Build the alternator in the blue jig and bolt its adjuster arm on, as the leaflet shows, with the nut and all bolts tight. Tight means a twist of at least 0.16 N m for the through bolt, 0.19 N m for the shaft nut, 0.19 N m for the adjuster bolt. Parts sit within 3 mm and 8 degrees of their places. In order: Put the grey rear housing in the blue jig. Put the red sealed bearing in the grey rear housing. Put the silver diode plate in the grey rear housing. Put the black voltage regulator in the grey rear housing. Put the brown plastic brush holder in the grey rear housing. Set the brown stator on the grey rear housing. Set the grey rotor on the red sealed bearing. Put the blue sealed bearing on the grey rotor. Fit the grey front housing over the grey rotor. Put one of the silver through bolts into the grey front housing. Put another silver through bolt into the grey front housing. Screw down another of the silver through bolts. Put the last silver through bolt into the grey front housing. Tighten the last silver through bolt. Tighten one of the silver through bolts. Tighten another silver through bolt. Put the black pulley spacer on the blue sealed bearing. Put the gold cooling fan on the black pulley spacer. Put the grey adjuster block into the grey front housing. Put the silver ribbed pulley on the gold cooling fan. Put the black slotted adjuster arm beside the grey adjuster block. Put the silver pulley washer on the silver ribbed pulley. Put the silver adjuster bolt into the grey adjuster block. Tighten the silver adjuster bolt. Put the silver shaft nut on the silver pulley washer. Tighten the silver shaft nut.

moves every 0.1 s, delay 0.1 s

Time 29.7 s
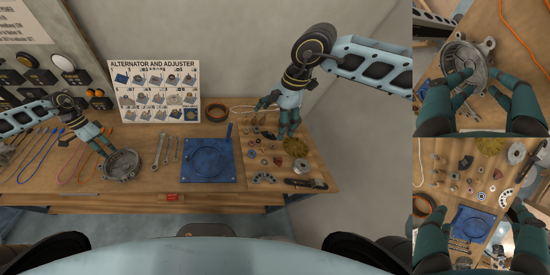C553 R556587329500600500534500406112t519434631i519566631m481566631r481434631e612535277 L399628325531592475428539558026t519520631i519479631m481479631r481521631e380552266 E500554

L502512500
L501515499
L501515499
L501515499
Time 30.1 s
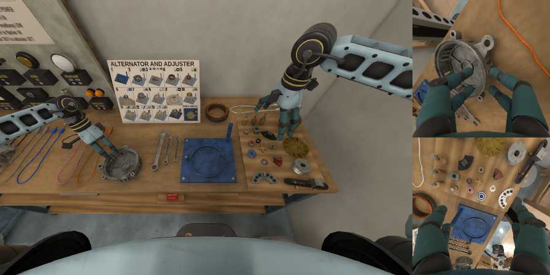C553 R556587329500600500534500406112t519434631i519566631m481566631r481434631e612535277 L399632325531592475429540558026t519521631i519479631m481479631r481521631e381553267 E500554

L501516499
L501515499
L500511499
L501507499
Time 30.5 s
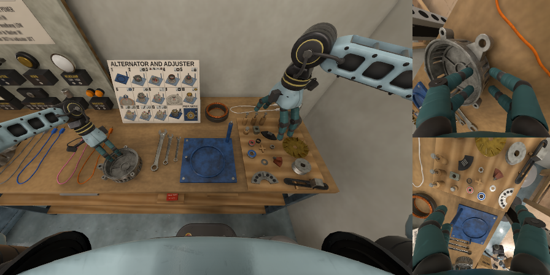C553 R556587329500600500534500406112t519434631i519566631m481566631r481434631e612535277 L400638325531592475429540558026t519521631i519479631m481479631r481521631e382555268 E500554

hold
hold
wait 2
L500499499t500496500i500505500m500505500r500495500
hold
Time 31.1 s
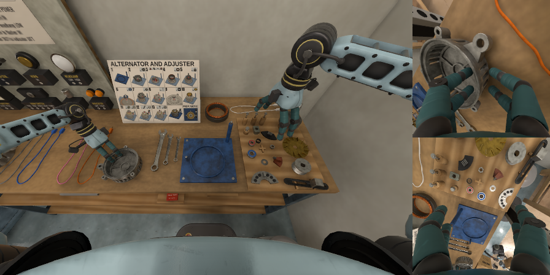C553 R556587329500600500534500406112t519434631i519566631m481566631r481434631e612535277 L400639325531592475428539558026t519521631i519479631m481479631r481521631e382556269 E500554

Lt500496500
Lt500496500i500505500m500505500r500495500
Lt500496500i500505500m500505500r500496500
Lt500496500r500496500
Lt500496500i500505500m500505500r500495500
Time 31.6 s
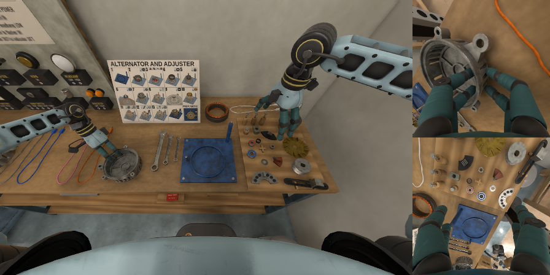C553 R556587329500600500534500406112t519434631i519566631m481566631r481434631e612535277 L400639325531592475428539558014t519515631i519485631m481485631r481515631e382556269 E500554

Lt500496500i500505500m500505500
Lt500496500i500501500m500501500r500495500
Lt500495500i500499500m500499500r500501500
Lt500489495i500518491m500518491r500483492
Lt500479487i500535477m500535477r500467478
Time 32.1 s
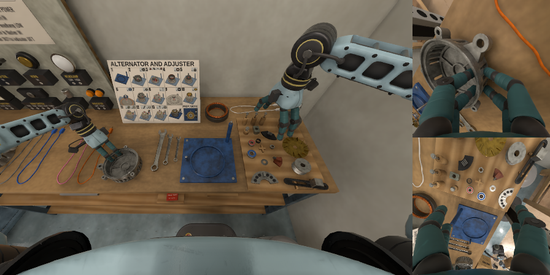C553 R556587329500600500534500406112t519434631i519566631m481566631r481434631e612535277 L399639325531592475428539558007t519510631i519487632m481487632r481511631e382556269 E500554

Lt500472480i500545463m500545463r500459466
Lm500543464r500461467
Lt500475482r500462468
L501498499500500500500t500475483
Lr500462469
hold
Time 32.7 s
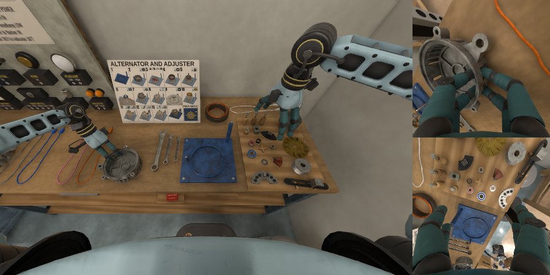C554 R556587329500600500534500406112t519434631i519566631m481566631r481434631e612535277 L400639325530592476428539558001t519507629i519490631m481490631r481507629e382556268 E500554

hold
L500497499
L500495499
L501493499
L501490499
L501486498
L501482499
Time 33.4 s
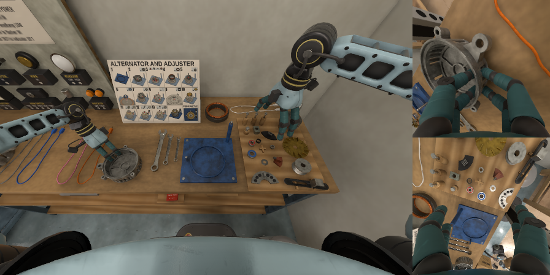C554 R556587329500600500534500406112t519434631i519566631m481566631r481434631e612535277 L400638325530592476428538558001t519507629i519490631m481490631r481507629e382555268 E500554

L504477501t499476484i500543463m500543463
L509473505
L519472514499501499500
L530477522
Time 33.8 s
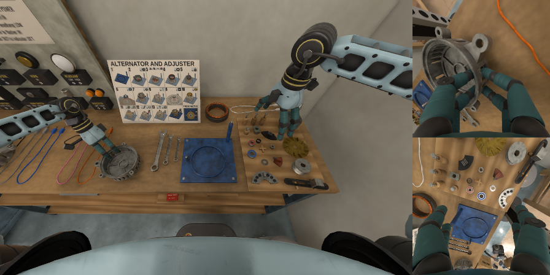C554 R556587329500600500534500406112t519434631i519566631m481566631r481434631e613535277 L401632326530593476428538558001t519507629i519490631m481490631r481507629e381554267 E500554

L540482531499502499500e521494534
L547486536499502499500
L551487538499503499500
L553488539
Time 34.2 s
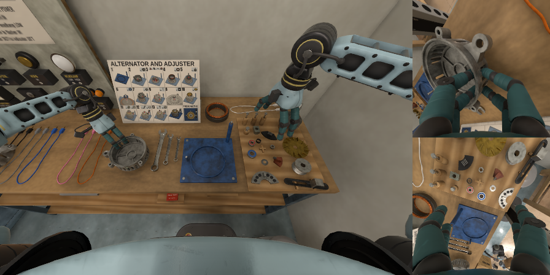C554 R556587329500600500534500406112t519434631i519566631m481566631r481434631e612535277 L412626335529592475429538559001t519507629i519490631m481490631r481507629e386552275 E500554

L555488536500503499500
L557489532
L561490521500502499500
L564492509500502499500
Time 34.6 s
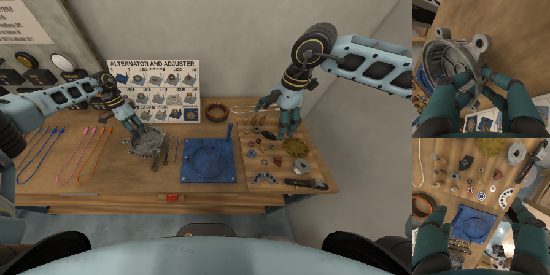C554 R556587329500600500534500406112t519434631i519566631m481566631r481434631e612535276 L429623347528592474431538562001t519507629i519490631m481490631r481507629e398552288 E500554

L564494494500502499500
L563495483500502499500
L562496477
L562497474t499476485i500543462m500543462r500462470
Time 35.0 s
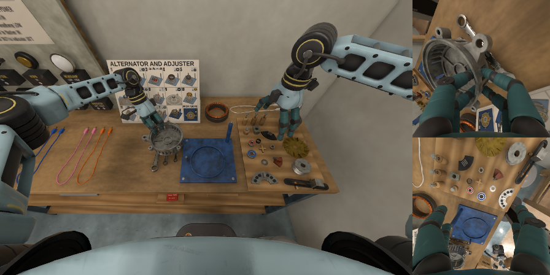C554 R556587329500600500534500406112t519434631i519566631m481566631r481434631e612535276 L450622348527593474432538563001t519507629i519490631m481490631r481507629e405552293 E500554

L562497473499501498500e516497510
L561497473499502498500
L560497474
L557498475
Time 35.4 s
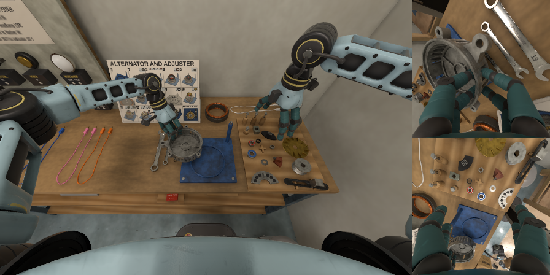C554 R556587329500600500534500406112t519434631i519566631m481566631r481434631e612535276 L472622339527593474434537565001t519507629i519490631m481490631r481507629e411550297 E500554

L549499478499501499500
L538501482
L523504488
L511507493
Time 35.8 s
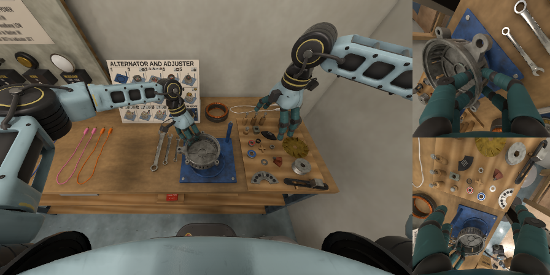C554 R556587329500600500534500406112t519434631i519566631m481566631r481434631e612535276 L487622333526593474434537565001t519507629i519490631m481490631r481507629e416550299 E500554

hold
L500502498499500498500
Lt499477486i500543461m500543461r500463470
hold
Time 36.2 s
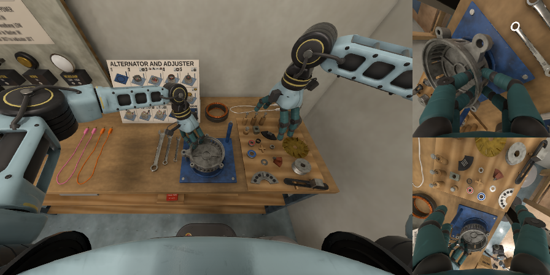C554 R556587329500600500534500406112t519434631i519566631m481566631r481434631e612535276 L490625332526593474434537566001t519507629i519490631m481490631r481507629e418551300 E500554

L500497499498500498500
hold
hold
hold
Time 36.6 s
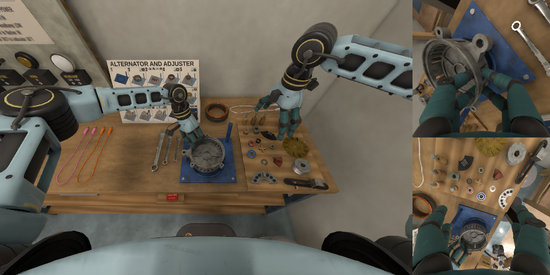C554 R556587329500600500534500406112t519434631i519566631m481566631r481434631e612535276 L490625332527592473435538565002t519507629i519490631m481490631r481507629e418552300 E500554

L499499498
L499500498499500498500
L499503498498500497500
L499506498498500496500
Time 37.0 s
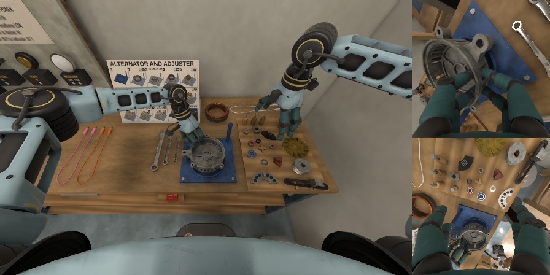C554 R556587329500600500534500406112t519434631i519566631m481566631r481434631e612535276 L490625331528592472435539565002t519507629i519490631m481490631r481507629e418552300 E500554

L499507498497500496500
L500508498498500496500
L500506498498500497500
L500504498
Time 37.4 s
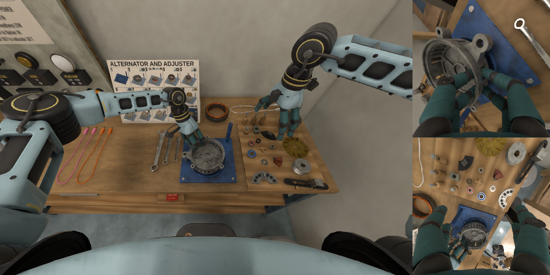C554 R556587329500600500534500406112t519434631i519566631m481566631r481434631e612535276 L490629331531590471436543564002t519507629i519490631m481490631r481507629e418554299 E500554

L499504498
L499505498
L499506499t500477487m500544460r501463471
L499507498
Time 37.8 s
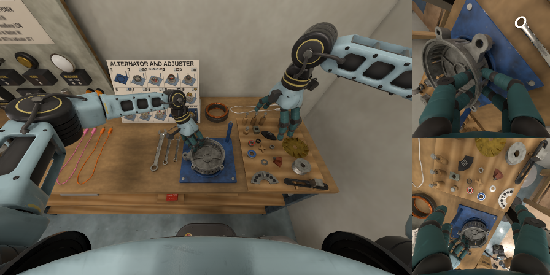C554 R556587329500600500534500406112t519434631i519566631m481566631r481434631e612535276 L490631331531590470437543564002t519507629i519490631m481490631r481507629e418556299 E500554

L499507498
L499507498
L499507498
L499506498
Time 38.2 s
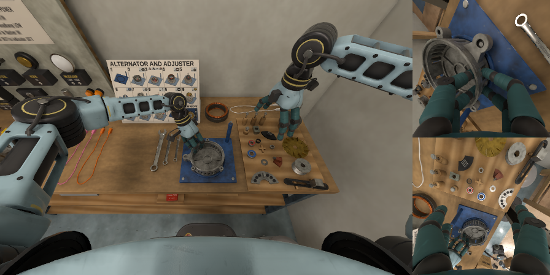C554 R556587329500600500534500406112t519434631i519566631m481566631r481434631e612535276 L490634331531590470437543564002t519507629i519490631m481490631r481508629e419557299 E500554

L499504498
L499502498
hold
hold
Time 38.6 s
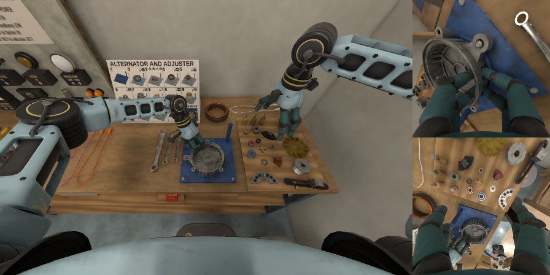C554 R556587329500600500534500406112t519434631i519566631m481566631r481434631e612535276 L490636331531590470437543564002t519507629i519490631m481490631r481508629e419559299 E500554

hold
L499500498500500499500t500488494i500526484m500527484r500479488
Lt500499500i500499500m500501500r500501500
Lt500502500i500498500m500498500r500502500
Lt500504500i500496500m500496500r500504500
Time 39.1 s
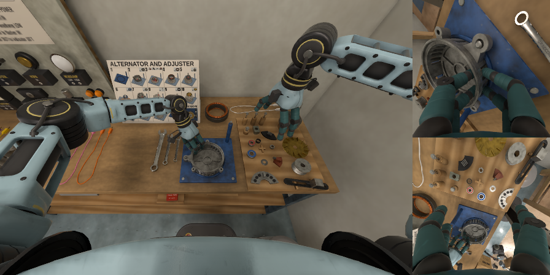C554 R556587329500600500534500406112t519434631i519566631m481566631r481434631e612535276 L490636331531590471437543564004t519508629i519488631m481488632r481509630e419559300 E500554

Lt500508500i500493499m500493499r500507500
Lt500510501i500493499m500493499r500509500
Li500495500m500495500r500508501
Lt500503501r500504501
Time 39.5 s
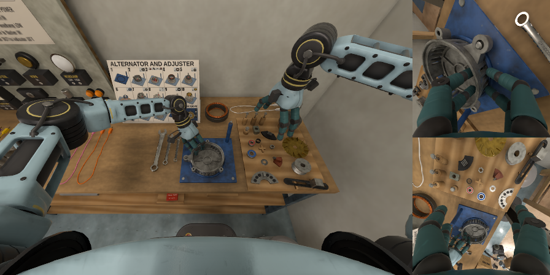C554 R556587329500600500534500406112t519434631i519566631m481566631r481434631e612535277 L490636331532590470437544564019t519517630i519482630m481482631r481516630e419559300 E500554

L499497499
L499492499
L499483499
L500473499t500500501
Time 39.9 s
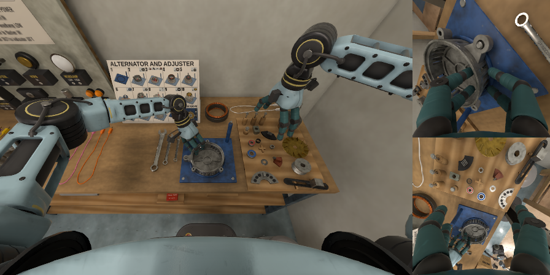C554 R556587329500600500534500406112t519434631i519566631m481566631r481434631e612535277 L490635331532590470437544564022t519519630i519480631m481481631r481519631e419559300 E500554

L500469499
L500473499
L499481499
hold
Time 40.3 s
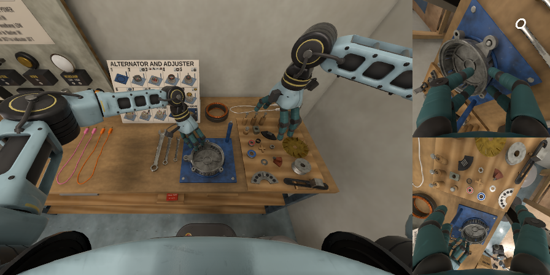C554 R556587329500600500534500406112t519434631i519566631m481566631r481434631e612535277 L490626331532590471437543564022t519519631i519480631m481481631r481519631e417555299 E500554

hold
hold
hold
R500507503t500506500i500494500m500494500r500506500 L500493499t500506500i500495500m500495500r500506500
R499517508t500512500i500488500m500488500r500512500 L500484499t500511500i500490500m500489500r500511500
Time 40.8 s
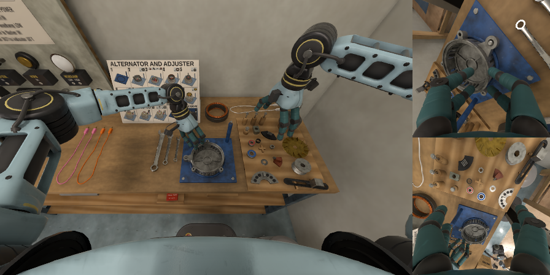C554 R556587329500600500534500406112t519434631i519566631m481566631r481434631e612535277 L490624331532590470437544564022t519519631i519480631m481481631r481519631e417554299 E500554

R499534516500499500500t500512500 L500468499i500490500m500490500
R498550524500498500500t500511500i500489500m500489500r500511500 L498455499
R498560528501497500500t500511500i500489500m500489500r500511500 L494449498501501501500
R498564528501497500500t500511500i500489500m500489500r500511500 L486450498501503502500e490474494
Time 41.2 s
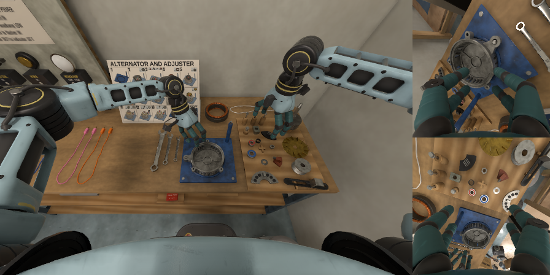C554 R556596334500600499535499406091t519447631i519554631m481554631r481446631e610538280 L490616331532590471437543564042t519529631i519471631m481471631r481529631e416550299 E500554

R499561521t500511500i500489500m500489500r500511500 L469462496503508503500e484478491
R499556513502498500500t500511500i500489500m500489500r500511500 L451475495504512505500
R499551505t500511500i500489500m500489500r500511500 L434487492506517506500
R499545501t500511500i500489500m500489500r500511500e493515507 L422494491508519507500
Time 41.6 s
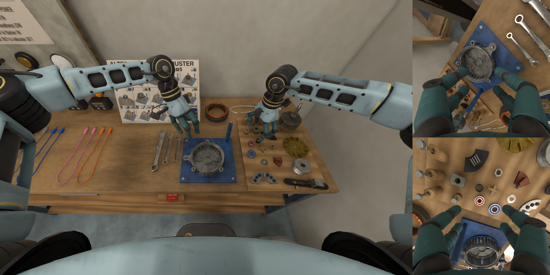C554 R555616341500600499537499407066t519460631i519542632m481542632r481458632e605546286 L482603331528592472440539570044t519530631i519470631m481470631r481530631e410542296 E500554

R499535499t500512500i500488500m500489500r500511500 L415498491509521507500
R499525499t500511500i500488500m500488500r500512500 L413499491509522507500
R500514499t500506499i500489499m500489499r500511499 L412500491510522507500
Rt500504499i500494499m500494499r500506499 L412500491510522507500
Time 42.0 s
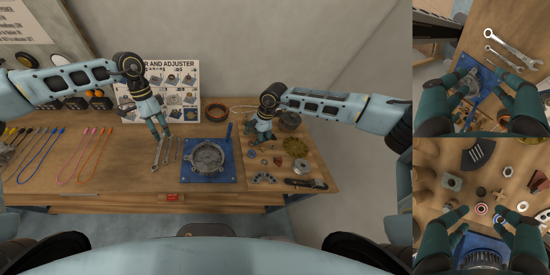C554 R555629342500600500538500407039t519474632i519529632m481530632r481470632e604550287 L456601329516596477455528585044t519530631i519470631m481470631r481530631e396540285 E500554

Rt500503499i500496499m500496499r500504499 L412500490511522506500
Rt500507499i500491498m500491498r500509498 L412499490511522506500
Rt500502500i500496499m500496499r500504499 L413499490511521505500
Rt500506498i500489497m500489497r500511497 L417500491511520504500
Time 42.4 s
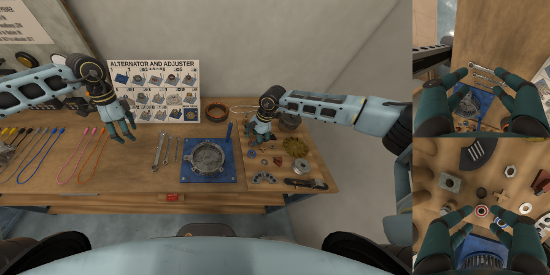C554 R556631342500600500538500407026t519479630i519522631m481522631r481478631e603551288 L427601327506599487476514596044t519530631i519470631m481470631r481530631e382543269 E500554

Rt500497501i500503501m500503501r500497501 L428502492510517503500
L443504493508514503500
L463507494505509503500
L480509497
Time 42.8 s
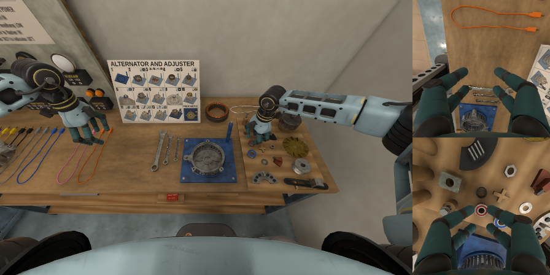C553 R556631343500600500538500407022t519480631i519518630m481519630r481481630e604551288 L403602325502600498495502600044t519530631i519470631m481470631r481530631e376547254 E500554

Rt500499500 L492507498501502501500
L497504499
hold
hold
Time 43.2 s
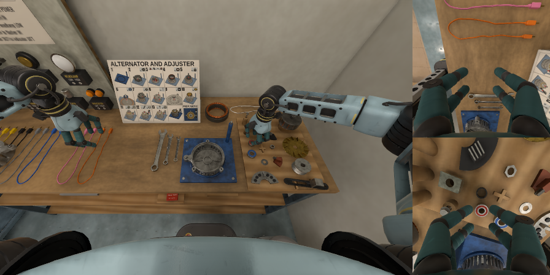C554 R556631342500600500538500407027t519478631i519521631m481522631r481478631e604551288 L398604325500600500500500600044t519530631i519470631m481470631r481530631e375548251 E500554

hold
hold
R501503499
R501507499500500501500
R501511499
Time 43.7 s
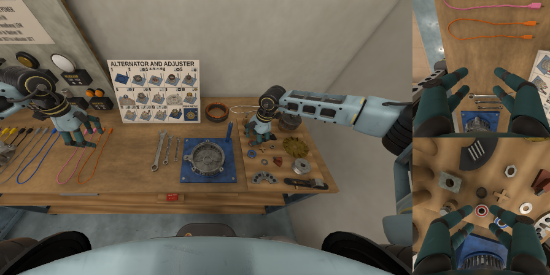C553 R556632343500600500538500407027t519478631i519521631m481522631r481478631e604551288 L397604325500600500500500600044t519530631i519470631m481470631r481530631e375548251 E500554

R501513499
R501515499
R501515499500500500500
R500513499
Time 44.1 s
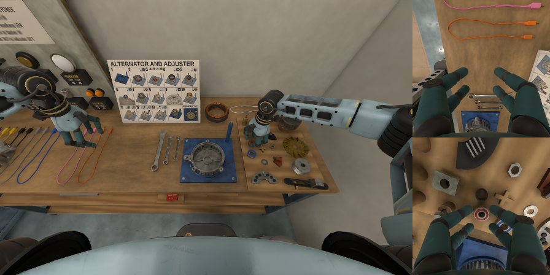C553 R556636343499600500538500407027t519478631i519521631m481522631r481478631e603553288 L397604325500600500500500600044t519530631i519470631m481470631r481530631e375548251 E500554

R500510499
R500506499
hold
hold
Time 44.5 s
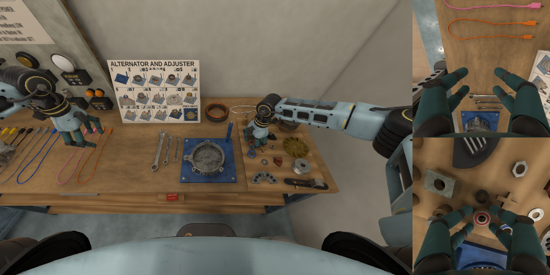C554 R556639343500600500538500408027t519478631i519521631m481522631r481478631e602555289 L397604325500600500500500600044t519530631i519470631m481470631r481530631e375548251 E500554

hold
Rt500506500i500495500m500495500r500506500
Rt500503499i500495499m500495499r500505499
Rt500513495i500480492m500480492r500520492
Rt500505500i500496500m500496500r500504500
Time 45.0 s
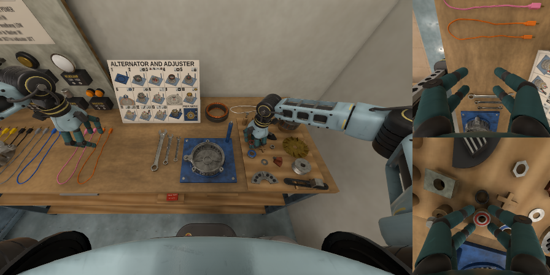C553 R556640343500600500538500408020t519482631i519518631m481518631r481482631e602555289 L397604325500600500500500600044t519530631i519470631m481470631r481530631e375548251 E500554

Rt500502501i500498501m500498501r500502501
Rt500494502i500502503m500507503r500498503
Rt500500501i500501501m500500501r500499501
Rt500514494i500481491m500480491r500519491
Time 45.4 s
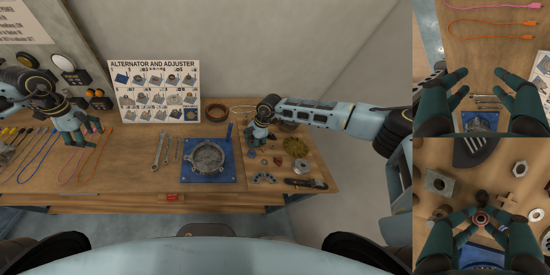C553 R556639343500600500538500408013t519484631i519513630m481515630r481487630e602555289 L397604325500600500500500600044t519530631i519470631m481470631r481530631e375548251 E500554

Rt500526487i500466478m500465478r500534478
Rt500526484i500464473m500464474r500536473
Rt499518491i500473483m500477486r500524485
Rt498509496i500477486m500481488r500523486
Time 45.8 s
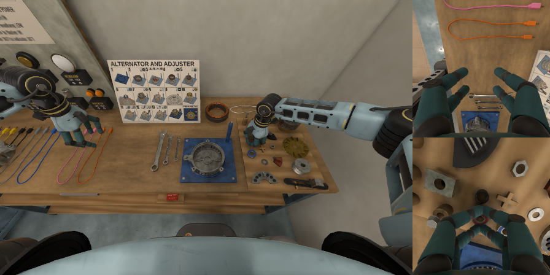C553 R556639343499600500538500407000t520501623i519506628m481503626r481493628e602555289 L397604325500600500500500600044t519530631i519470631m481470631r481530631e375548251 E500554

Rt498505499i500478487m500482489
Rt498504500i500479488m500483491r500522488
Rt498490506i500499500m500503503r500499501
R501497499t498495504i500491496m500496499r500507498
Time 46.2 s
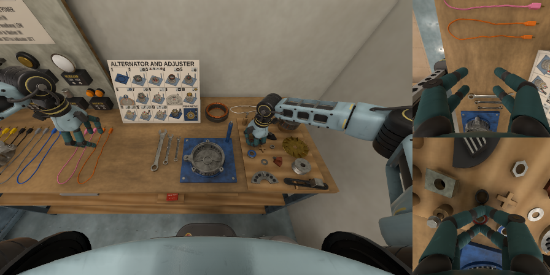C553 R556639343499600500538500407000t520501624i519508630m481504627r481493628e602555289 L397604325500600500500500600044t519530631i519470631m481470631r481530631e375548251 E500554

R501491499t498497502i500487494m500492497r500510496
R501478499t498497502i500489495m500495498r500508497
R501460499t498496502i500493497m500499499r500505498
R501444498t498495503i500496498m500501501r500503499 L501499498
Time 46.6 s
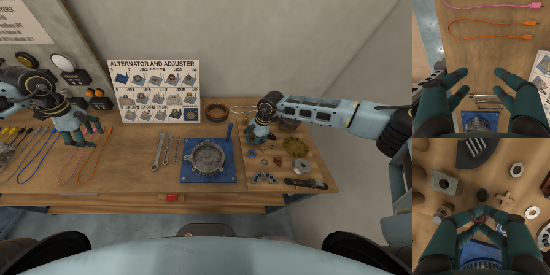C554 R556635342499600500538500408000t520498626i519509630m481504628r481491630e603554288 L397604325500600500500500600044t519530631i519470631m481470631r481530631e375548251 E500554

R501433499t498495503m500502501r500502499
R499432498t498494503i500498499m500503501r500501500
R495437497i500499500m500503501e500475498
R485450492t498495502i500501500r500501500
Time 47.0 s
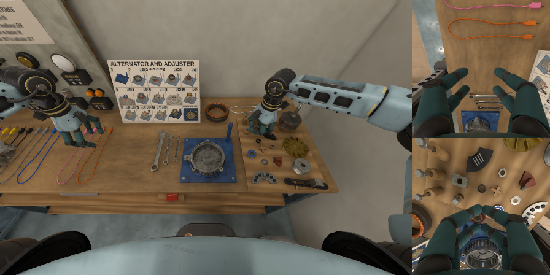C553 R555615343499600501538501407000t520494629i519509630m481506629r481489631e606546286 L397604325500600500500500600044t519530631i519470631m481470631r481530631e375548251 E500554

R471466486m500502501
R457481480m500502501
R445491475r500502499
R439496472
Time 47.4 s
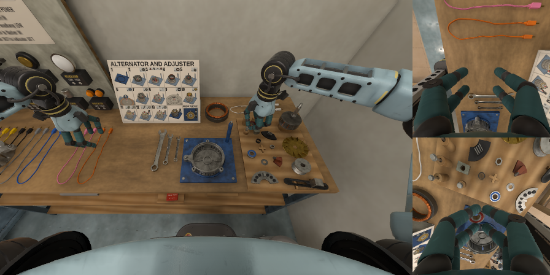C553 R545604338500600500538500407002t521492630i519509630m481509630r481488631e604541287 L397604325500600500500500600044t519530631i519470631m481470631r481530631e375548251 E500554

R436498471t498498501
R436499470r500502499e463494521
R435499470
R439500471m500501500
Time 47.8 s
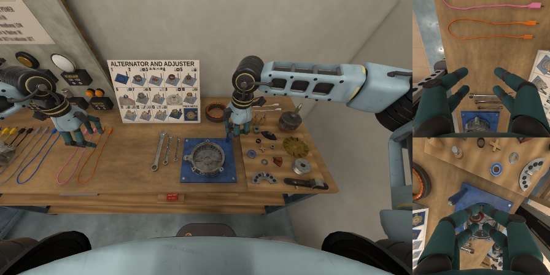C554 R524603329500600500538500407002t521491630i519510630m481509630r481488631e594539294 L397605325500600500500500600044t519530631i519470631m481470631r481530631e375548251 E500554

R444503474
R456511479
R471522485
R484533491
